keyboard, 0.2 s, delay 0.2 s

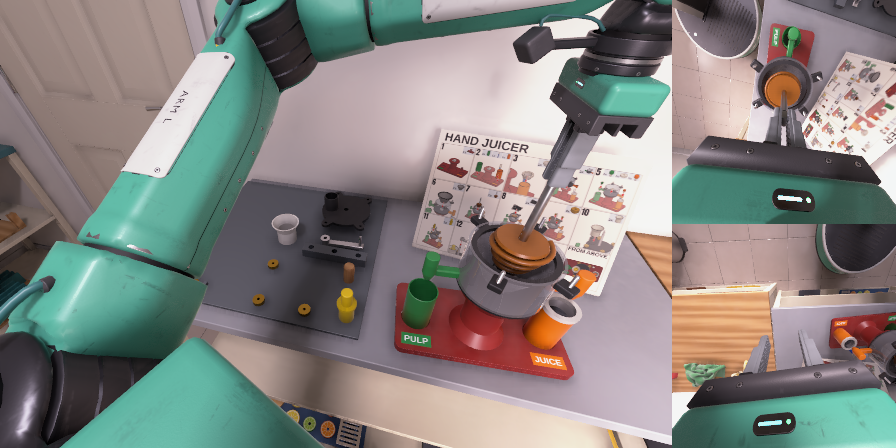R 603 204 81, 0 100 0, -99 0 11, 43. L 279 199 333, 0 100 0, 18 0 98, 8. Base. Head 36 40. Camera 565, 0 64 76, 100 0 0

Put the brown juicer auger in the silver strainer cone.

L> f10 x7
